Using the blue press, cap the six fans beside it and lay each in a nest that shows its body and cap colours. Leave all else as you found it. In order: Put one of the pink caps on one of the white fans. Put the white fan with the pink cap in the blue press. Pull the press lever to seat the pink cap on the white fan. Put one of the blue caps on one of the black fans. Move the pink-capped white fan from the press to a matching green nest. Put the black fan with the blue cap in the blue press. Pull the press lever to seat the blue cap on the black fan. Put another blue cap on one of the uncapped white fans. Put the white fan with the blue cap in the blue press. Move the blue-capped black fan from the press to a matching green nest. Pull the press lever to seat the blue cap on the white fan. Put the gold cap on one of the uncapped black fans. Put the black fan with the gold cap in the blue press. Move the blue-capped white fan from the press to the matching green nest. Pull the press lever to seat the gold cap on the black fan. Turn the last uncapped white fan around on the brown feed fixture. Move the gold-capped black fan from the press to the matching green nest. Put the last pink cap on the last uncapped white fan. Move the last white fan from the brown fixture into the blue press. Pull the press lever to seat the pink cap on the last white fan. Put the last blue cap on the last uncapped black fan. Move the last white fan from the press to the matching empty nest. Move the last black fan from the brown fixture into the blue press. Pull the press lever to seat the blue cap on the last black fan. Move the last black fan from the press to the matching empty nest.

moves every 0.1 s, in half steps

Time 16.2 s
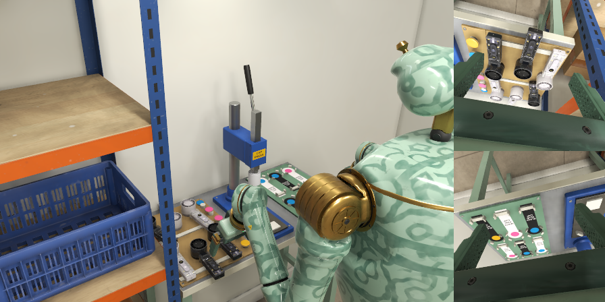C528 R595696539479593531417500444110e663683497 L504696481479593531417500444110e541690415

B531479503
B529479503
B526481503
B523484503
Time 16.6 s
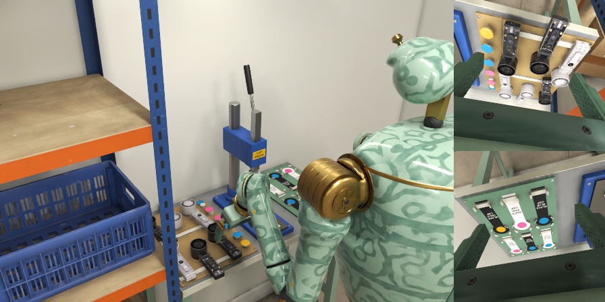C528 R597696554479593530418500443110e665683513 L507696495479593531418500443110e544690429

B520486502
B517488501
B513491501
B508494501
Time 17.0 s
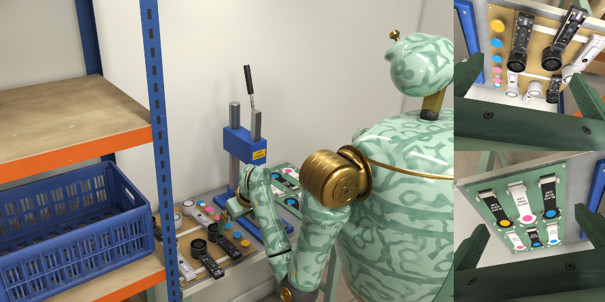C528 R598696563479593530418500443110e667683522 L508696504478593531418500443110e546690437

B504497500
hold
hold
hold
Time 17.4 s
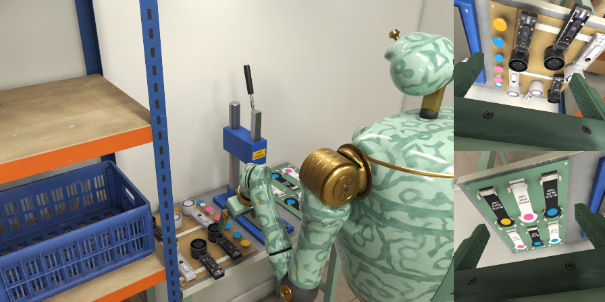C528 R599696563479593530418500443110e667683523 L509696505478593531418500443110e546690439

hold
hold
B504500500
B509500500
B515500500
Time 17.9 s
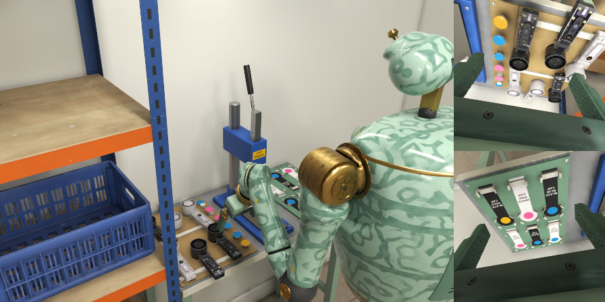C528 R598696565478593531418500443110e666683524 L508696506478593531418500443110e545690440

B520500500
B524500500
B527500500
B529500500
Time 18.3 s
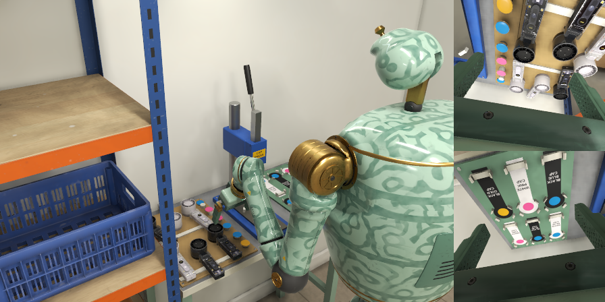C528 R593696575479593531418500443110e662683533 L503696516478593531418500443110e541690449

B531501500
B531501500
B531500500
B529500500
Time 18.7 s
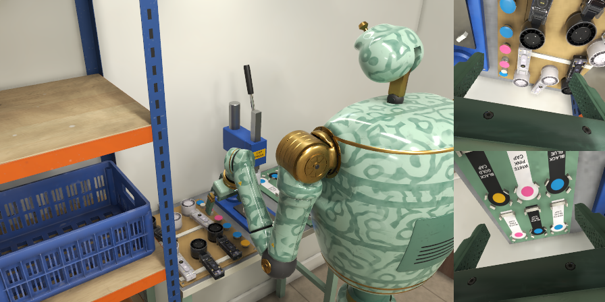C528 R588696587479593530418500443110e657683545 L498696528479593531418500443110e536690461

B525500500
B521500500
B517500500
B512500500
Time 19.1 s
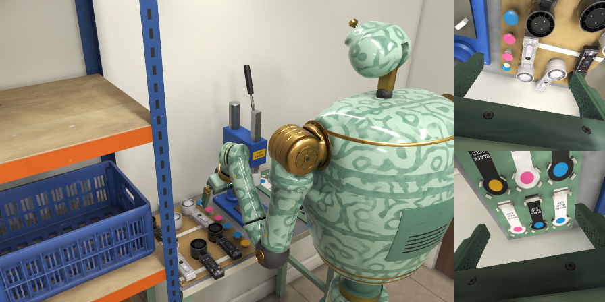C528 R584696595479593530418500443110e653683554 L494696536479593531418500443110e532690470

B506500500
hold
hold
hold
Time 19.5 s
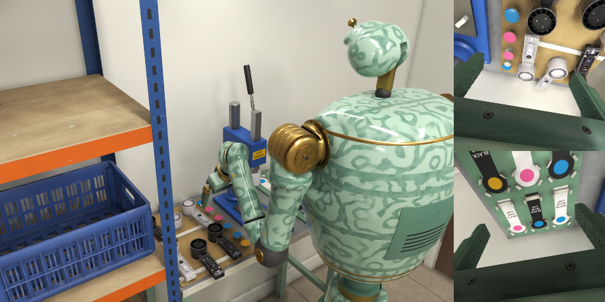C528 R584696596479593531418500443110e653683555 L494696537478593531418500443110e532690471

hold
L499500502500500500460
L501506506498506499460
L501512513496514499460
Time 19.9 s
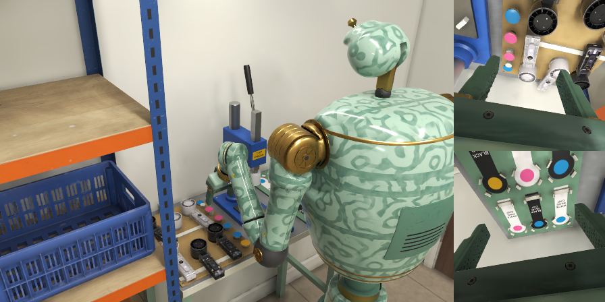C528 R584696596479593530418500443110e653683555 L494696537479593531417500444074e531690471

L499522524493524500468
L498532533491532499500
L498538536490536497500
L499538539490536497500
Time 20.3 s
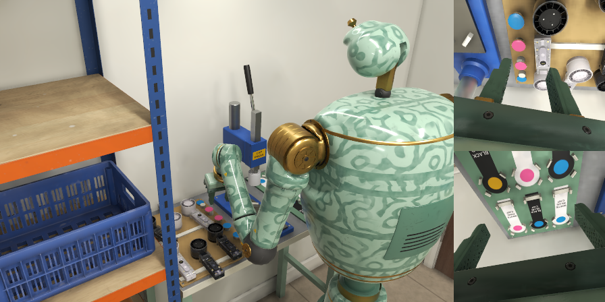C528 R584696596479593531418500443110e653683555 L494704545488595528406498466042e524689472

L499538539491538499500
L497536538490538500500
L497536538488538499500
L497536538490538497500
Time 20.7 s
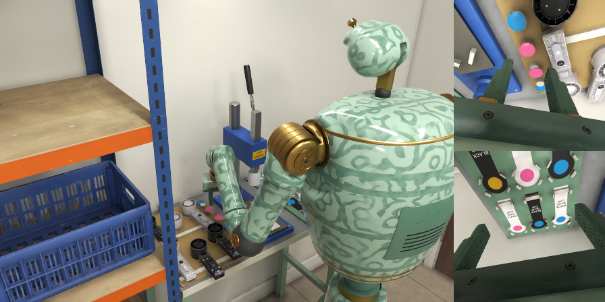C528 R584696596479593531418500443110e653683555 L493712553497598522400498494042e516687478

L498536536491536499500
L498534533491534499500
L498526526493526500500
L498516516496518499500
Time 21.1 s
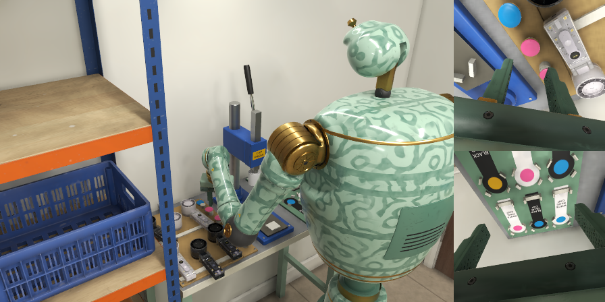C528 R584696596479593531418500443110e653683555 L493719559502599516401500516042e512684484

L500508507
hold
hold
hold
L500514500
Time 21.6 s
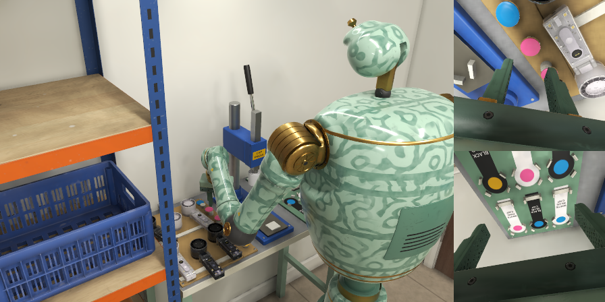C528 R584696596479593530418500443110e653683555 L493720560503599515402500518042e511684485

L500532500
L503550500
L503558500
L501548498
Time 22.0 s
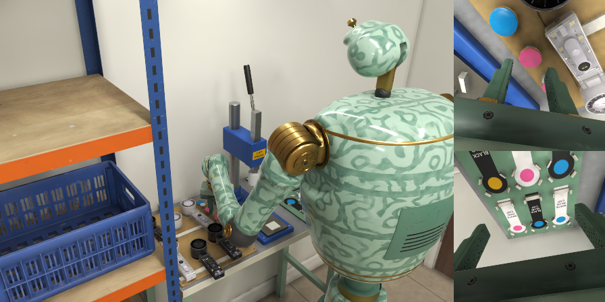C528 R584696596479593530418500443110e653683555 L493729560503599515402500518042e512684484

L500530500
L500514500
hold
hold
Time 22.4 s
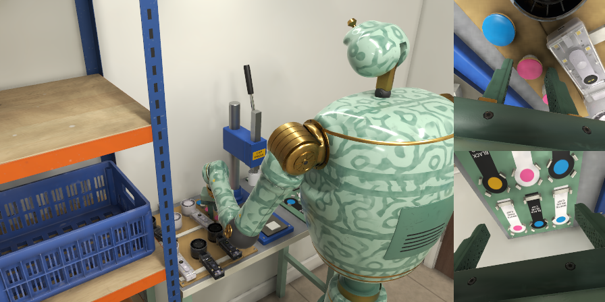C528 R584696596479593530418500443110e653683555 L493734560503599515402500518042e512684483

L500498500500502500484
L500498500
hold
hold
L500496500500500500495
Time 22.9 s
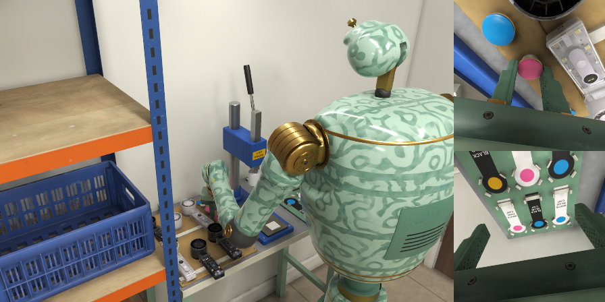C528 R584696596479593530418500443110e653683555 L493734560503599515402500519030e512684483

L500484500
L501468498
L501442498
L494422501e497496518
